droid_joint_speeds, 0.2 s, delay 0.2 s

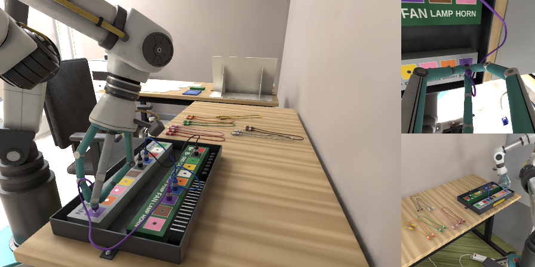R joints 53 130 -56 131 -72 82 -11, 188 -459 63, -34 -4 -94, -89 -30 34, 7, tips 0 -11 198, 11 4 199, -7 4 198. Torso joints 151. Base. Camera 187 -887 346, 44 82 -36, 89 -46 2

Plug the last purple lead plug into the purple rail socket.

[-0.03, -0.04, 0.01, -0.03, -0.01, 0.00, 0.01, 0.94, 0.000, 0.000, 0.000, 0.000, 0.000, 0.000, 0.000, 0.000, 0.000, 0.000, 0.000, 0.000, 0.00]
